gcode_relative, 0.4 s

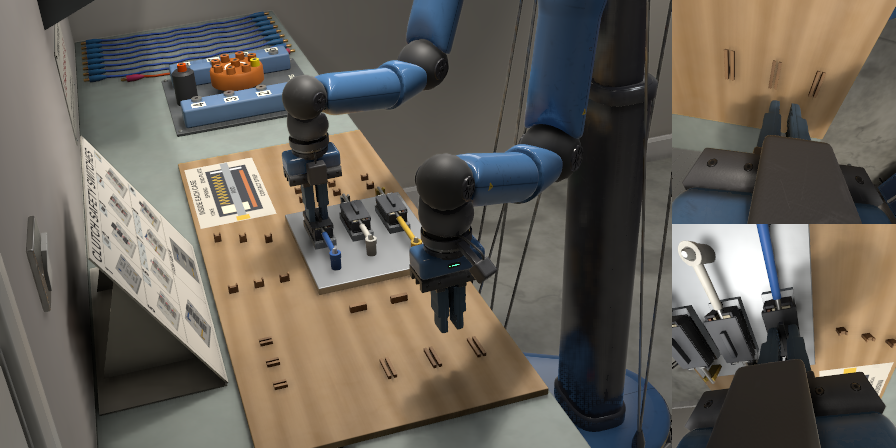R 475 27 75, 0 0 -100, 100 2 0, 13. L 380 442 94, 0 0 -100, -100 -3 0, 13. Base. Camera 754 1454 890, -19 -84 -50, -96 26 -8

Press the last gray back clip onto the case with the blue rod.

T1 G91 G1 X0.0 Y-17.7 Z16.0 A0.0 B0.1 C-0.2 S12.6
